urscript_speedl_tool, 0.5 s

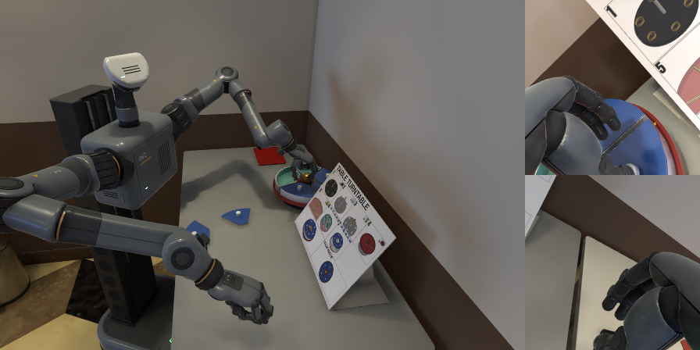R -14 638 478, 16 99 -2, 97 -16 -17, 26, tips 16 25 123, 25 68 124, 6 68 124, -13 40 67. L 175 683 1149, 1 100 0, -100 1 -4, 39, tips 17 -19 124, 26 -75 124, 6 -75 124, -13 -40 66. Base. Camera 841, 1 51 86, 100 -2 0

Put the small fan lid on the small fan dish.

speedl(in_tool([0.000, 0.000, 0.000, 0.00, 0.00, 0.00]), a=5) # right
rq_move(186) # right
set_thumb([0.000, 0.000, 0.000]) # right
set_index([0.000, 0.000, 0.000]) # right
set_middle([0.000, 0.000, 0.000]) # right
set_ring([0.000, 0.000, 0.000]) # right
speedl(in_tool([0.117, 0.144, 0.004, -0.01, -0.03, -0.69]), a=5) # left
rq_move(151) # left
set_thumb([0.000, 0.000, 0.000]) # left
set_index([0.000, 0.000, 0.000]) # left
set_middle([0.000, 0.000, 0.000]) # left
set_ring([0.000, 0.000, 0.000]) # left
set_base([0.000, 0.000, 0.000])
